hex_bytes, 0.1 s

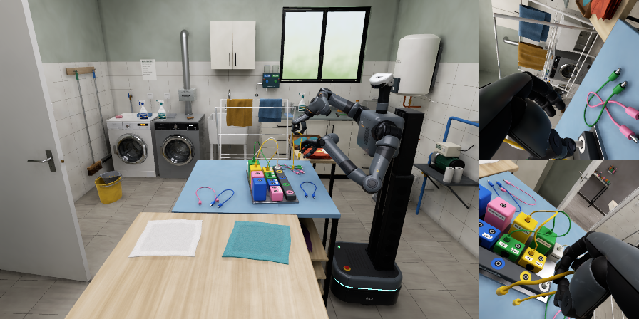R 362 450 1692, -1 100 -1, -100 -1 8, 0, tips 15 42 106, 24 46 107, 6 45 64, -14 42 56. L 418 584 1727, -64 76 11, 14 26 -96, 45, tips 16 -16 123, 26 -77 125, 6 -78 125, -15 -78 121. Base. Camera 736, 0 34 94, 100 0 0

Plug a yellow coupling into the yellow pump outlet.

800800800800800800FFF80080080080080080080080080080080080080080080080080080088A800800800800800800800800800800800800800800800
